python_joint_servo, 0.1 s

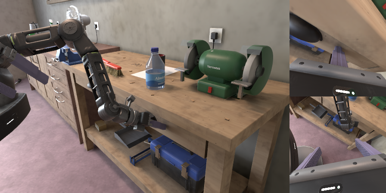R joints -17 -22 2 146 18 33 89, 350 -28 1066, 33 57 -75, 93 -6 36, 110. L joints 17 67 15 94 -145 61 -12, 696 273 764, 74 43 -52, 66 -61 43, 0. Torso joints 561. Camera 730 -489 1235, -13 91 -39, 99 12 -4
right.servo_j([-0.294, -0.376, 0.043, 2.552, 0.322, 0.571, 1.554])
right.gripper.move(0.110)
left.servo_j([0.301, 1.173, 0.265, 1.647, -2.537, 1.064, -0.206])
left.gripper.move(0.000)
torso.move(0.561)

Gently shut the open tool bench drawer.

right.servo_j([-0.294, -0.378, 0.044, 2.553, 0.322, 0.572, 1.554])
left.servo_j([0.303, 1.176, 0.260, 1.628, -2.542, 1.057, -0.209])
